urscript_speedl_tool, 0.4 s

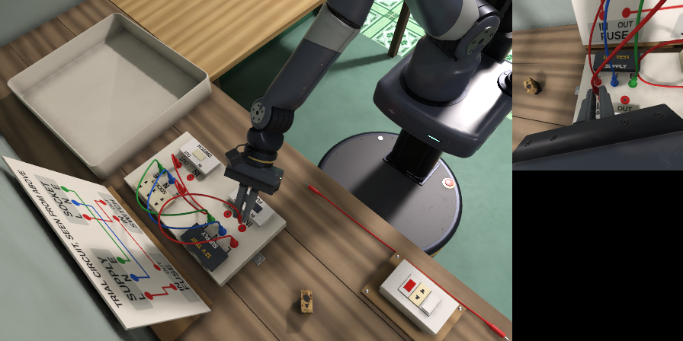R -74 765 345, -32 70 -63, -89 -1 45, 9. Camera 853, -5 86 51, 100 6 0

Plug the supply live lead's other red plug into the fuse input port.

speedl(in_tool([-0.040, 0.002, 0.041, 0.00, 0.00, 0.00]), a=5)
rq_move(254)
